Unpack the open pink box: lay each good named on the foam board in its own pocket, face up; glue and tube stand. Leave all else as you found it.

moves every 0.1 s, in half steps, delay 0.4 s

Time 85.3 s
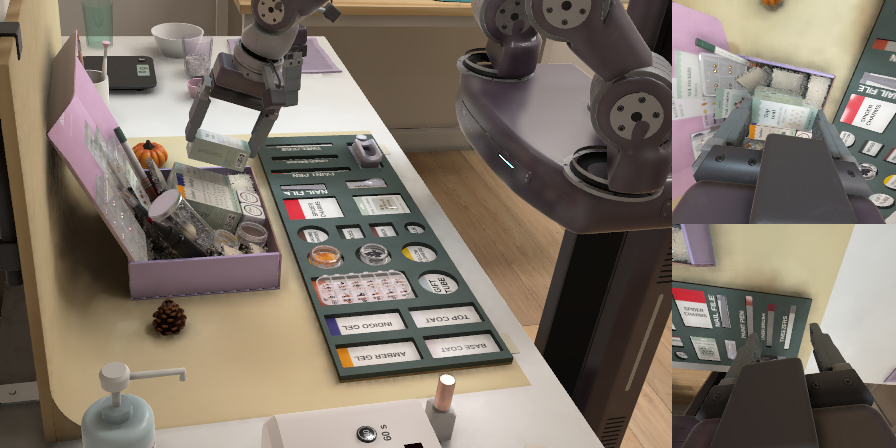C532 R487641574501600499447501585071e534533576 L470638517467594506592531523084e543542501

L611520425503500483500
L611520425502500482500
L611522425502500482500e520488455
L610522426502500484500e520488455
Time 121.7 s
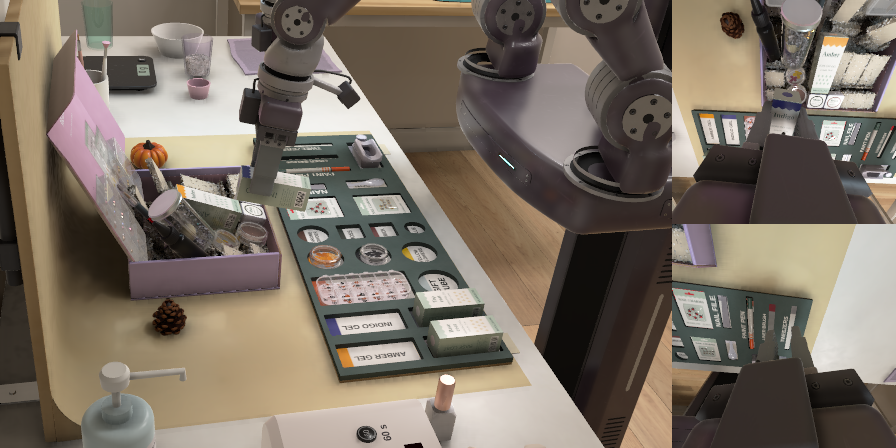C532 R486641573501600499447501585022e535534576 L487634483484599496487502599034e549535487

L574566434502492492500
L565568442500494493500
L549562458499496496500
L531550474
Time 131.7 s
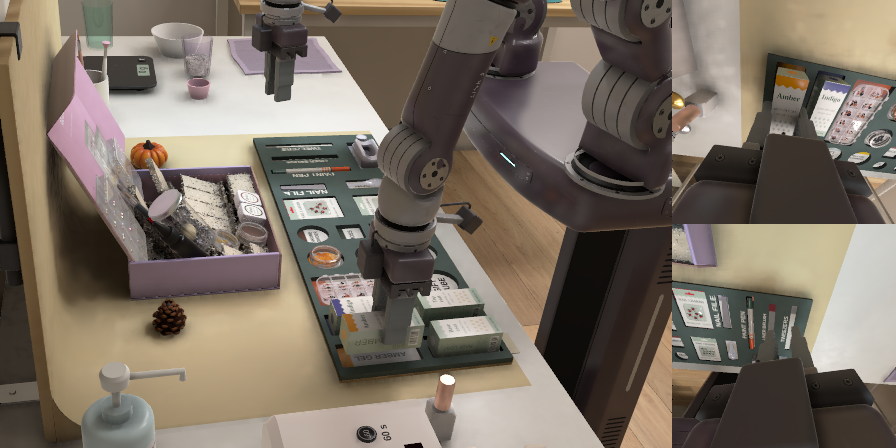C532 R487641573501600499447501585022e535534576 L528658443499600500475500597034e554538459

hold
hold
L501498502
hold
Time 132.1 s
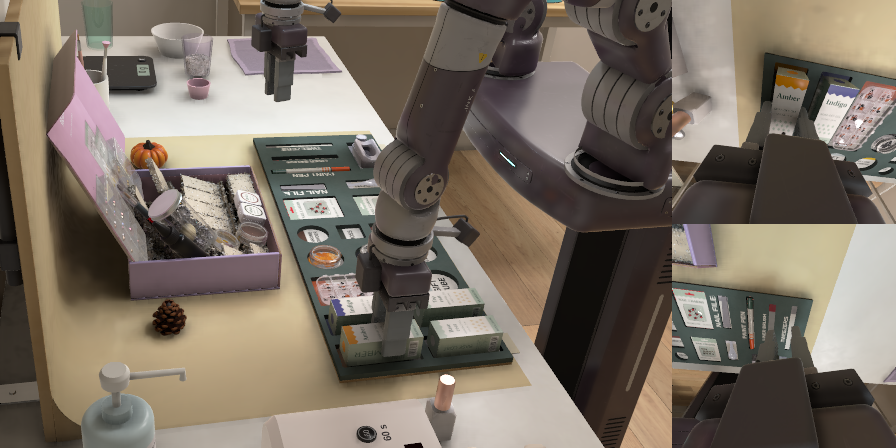C532 R486641573501600499447501585022e535534576 L528663443501600500476500597046e551542457

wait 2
R500500476499498503500 L502486499
R499502445499494506506 L500472500500502500500
R499502416497492509500 L489450502500510500500
R499504397495490511505 L476434507501520502500
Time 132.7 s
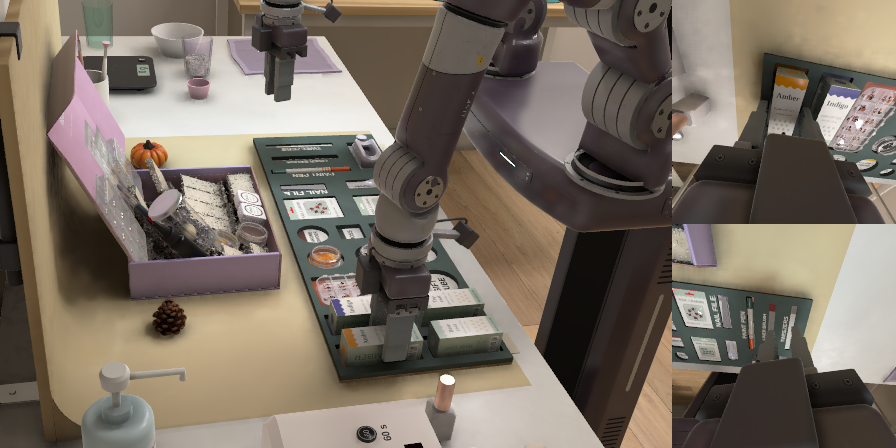C532 R487641573501600499447501585022e535534576 L528663443501600500476500597046e551542457

R498504386496488512500 L465426512499532503500
R497504384494486513506 L458428513498540501500
R496504382493484514500 L462438511500534500500
R496504380494484516507 L471452510500522500500
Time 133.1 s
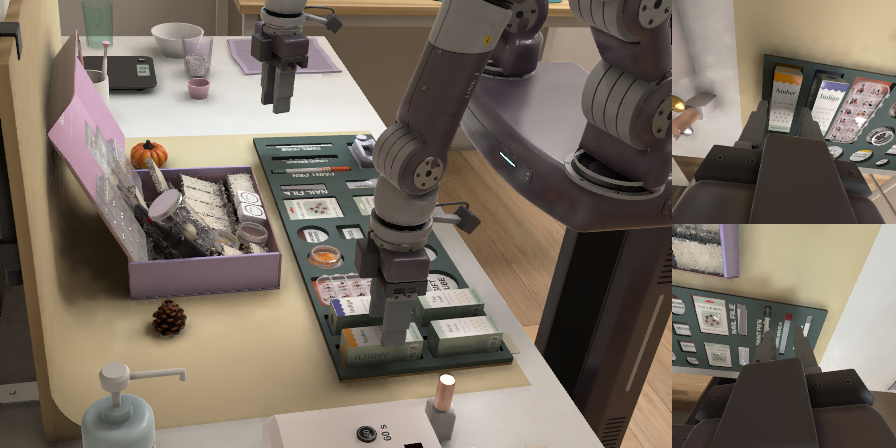C532 R486642563497600499444499583028e536534571 L528658444501600500478500598046e554538459

R496504380496486515500 L484474506
R496504380496486515500 L497490502
R497504381494486513500
R499504383496488512500
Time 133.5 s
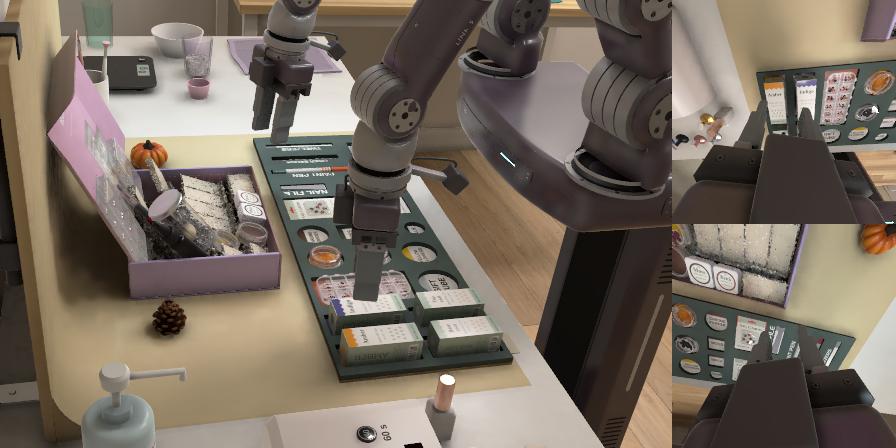C532 R486643536487599495435495576046e537536561 L519642446500600500504500600046e558531465

R498504386497492509500
R497506396496494508500
R495516421496496505500
R494524451
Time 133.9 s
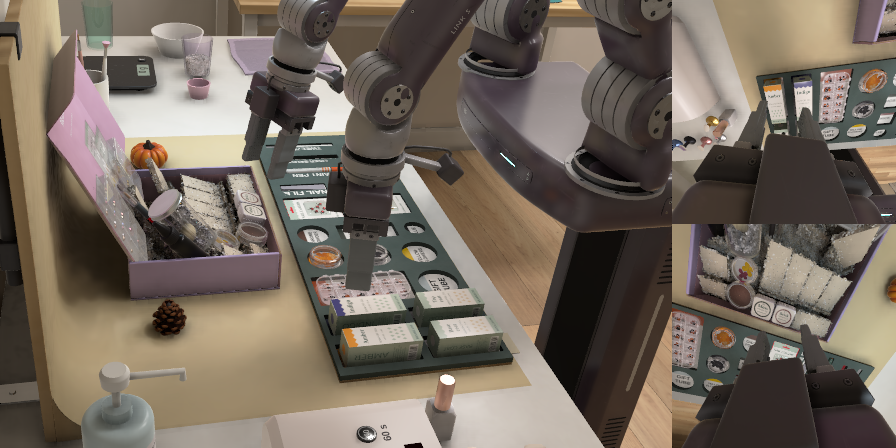C532 R485645511478597492429490570046e538540549 L517640446500600499507501600046e559530466

R494518477
R498506494498498501500
hold
hold
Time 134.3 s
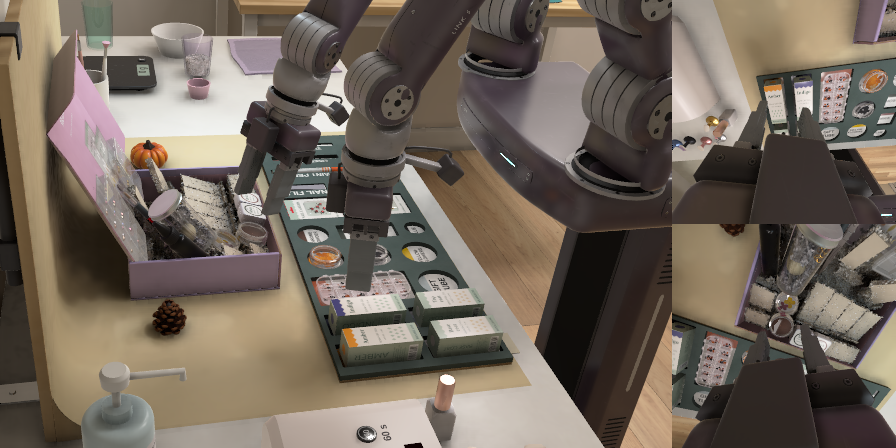C532 R485647493475596490427488567046e537547537 L517640446500600499506501600046e559530466

hold
R499498503
R499498506
hold
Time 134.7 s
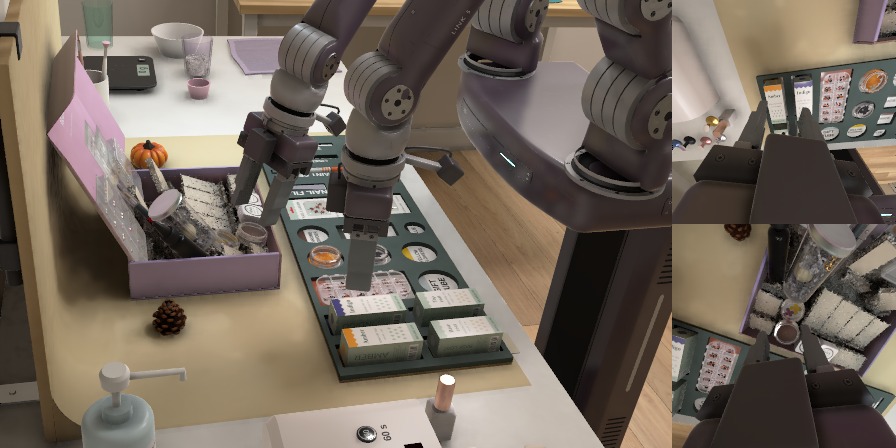C532 R484649490474596489427488567046e536550535 L517640446500600500506501600046e559530466

hold
hold
R497506499501500497504
R493516497501500494500
R492526496
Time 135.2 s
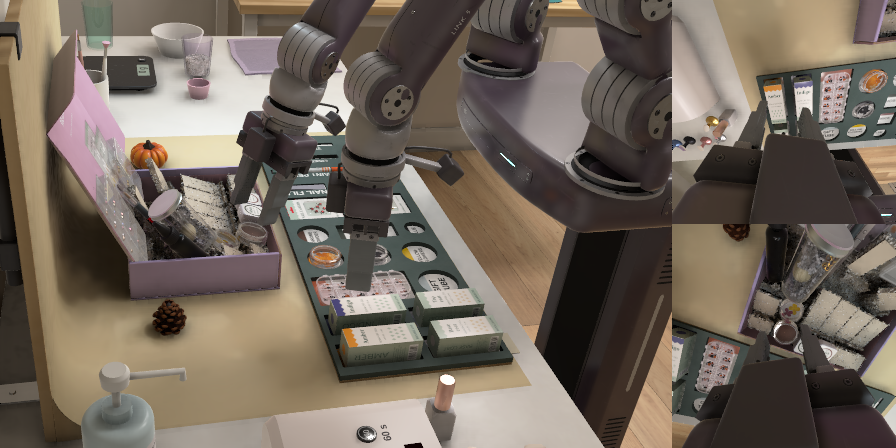C532 R484649490474596489427488567046e536550535 L517640446500600500506500600046e559530466

R493530497
R494524499
R498518501
R501512504
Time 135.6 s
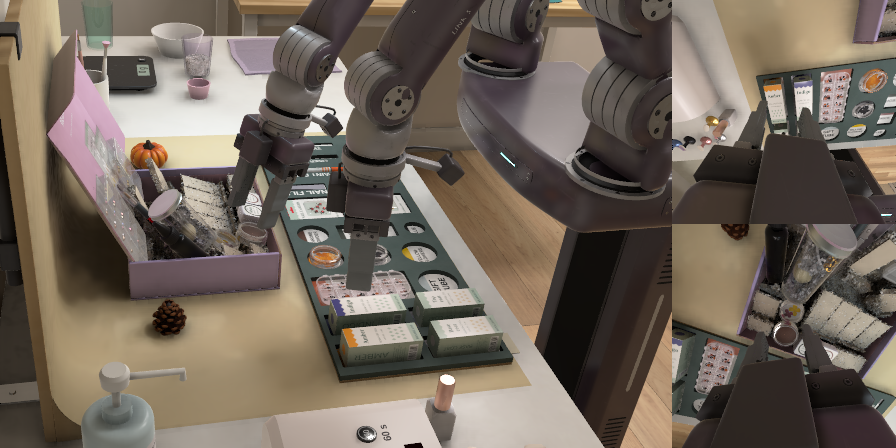C532 R483651490476597489426489567050e534551534 L518640446500600500506501600046e559530466

R504510507
R504504507
R503500505
hold
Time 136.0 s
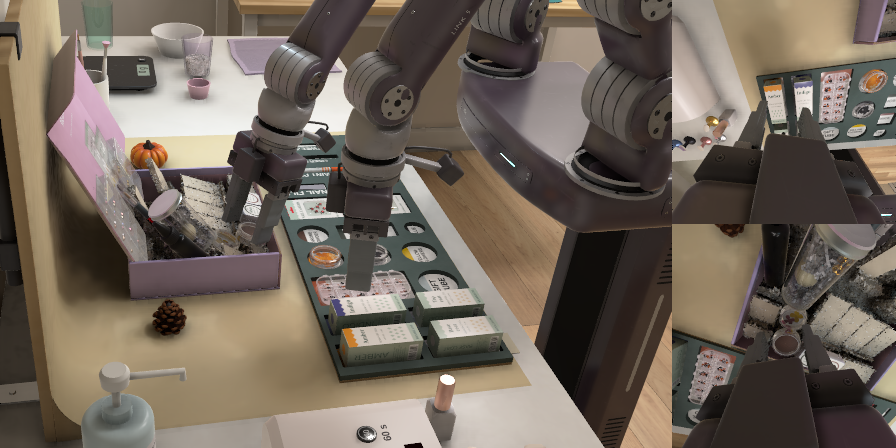C532 R482657489477597490426489567050e532556533 L517640446500600500506500600046e559530466

R501498502500500500497
R501498502
hold
R501498502500500500497
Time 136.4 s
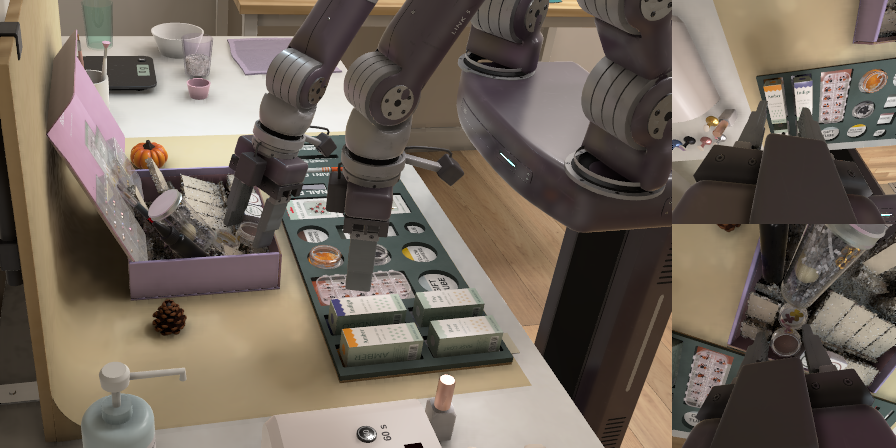C532 R482658490477597490426489567050e532556533 L517640446500600500506500600046e559530466

hold
R501498502500500500497
hold
hold
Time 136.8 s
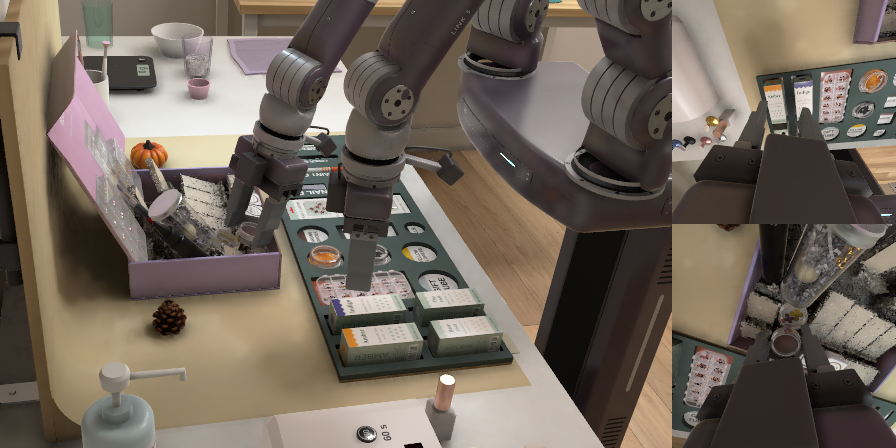C532 R482658490477597490426489567044e532556533 L517640446500600500506500600046e559530466

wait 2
R502464503
R506432506499502498500
R525430519500506493500
R549450537502512484500
R570482554505518475500
R580512562504520471500
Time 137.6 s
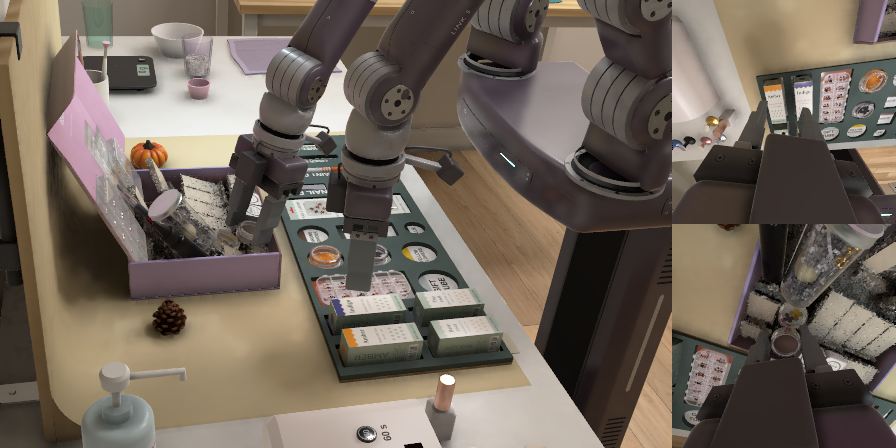C532 R482656490477597490426489567044e533555533 L517640446500600500506500600046e559530466

R573544555505516475500
R558566543503510483500
R535564527502506492500
R520550515501504494500
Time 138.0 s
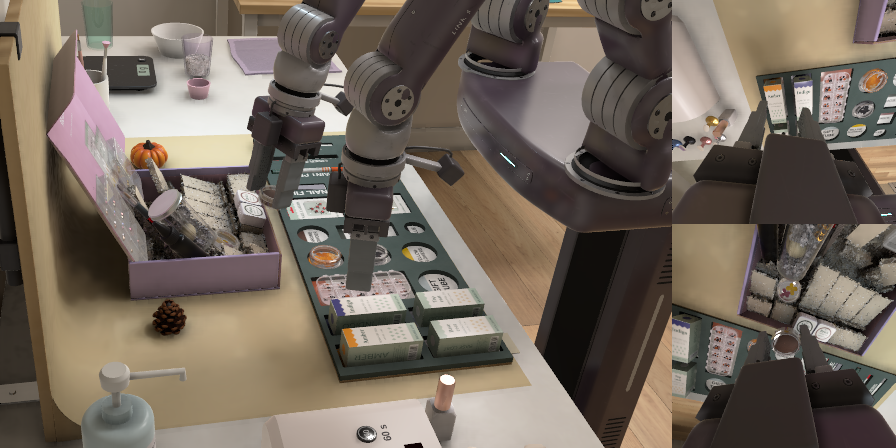C532 R491646497486599492431496572044e537545539 L518640446500600500506500600046e559530466

R510528508
R505508504500500500500
R501498502
hold
